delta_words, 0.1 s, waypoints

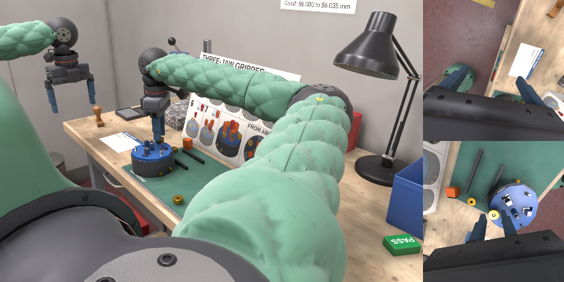R -155 412 955, 0 100 -1, -16 -1 -99, 31. L -418 339 1015, 0 100 1, 74 -1 67, 105. Camera 508, 0 41 91, 100 0 0

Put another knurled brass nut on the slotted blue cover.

R right 11 up 29 away 16 ccw 5 open 7 L right 0 tipaway 0
